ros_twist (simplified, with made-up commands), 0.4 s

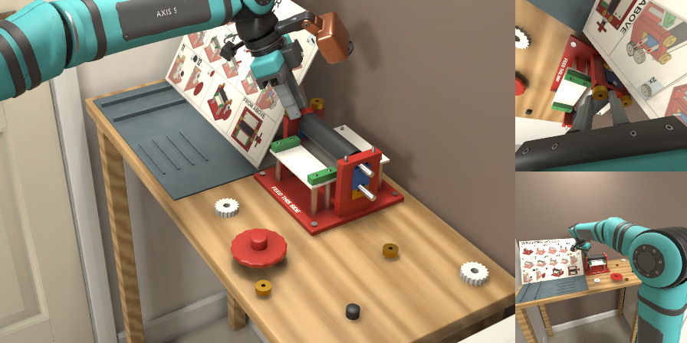R 739 32 139, 26 -33 -91, 78 63 0, 27. Base. Camera -31 -902 837, 49 66 -57, 81 -59 0

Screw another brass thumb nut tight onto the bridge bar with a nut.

twist: {linear: {x: -0.010, y: 0.015, z: 0.000}, angular: {x: 0.00, y: 0.00, z: 0.00}}
gripper: {position: 0.027}
cmd_vel: {linear: {x: 0.000, y: 0.000}, angular: {z: 0.000}}
